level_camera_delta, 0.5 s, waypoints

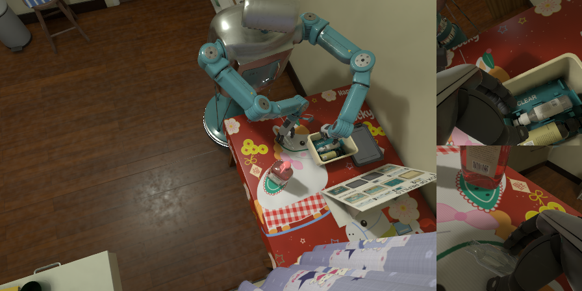R 411 1369 595, 28 93 -23, -84 12 -54, 48, tips 15 15 125, 21 78 125, 4 78 125. L 590 1242 540, 38 88 -26, 42 -42 -80, 31, tips 15 -24 125, 21 -70 126, 4 -70 125. Base. Camera 2061, 3 93 38, 100 -3 0

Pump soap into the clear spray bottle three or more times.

R500502500500500500488t500507499i500495500m500495500 L496491481494488515510t500505500i500495500m500495500 B500500500
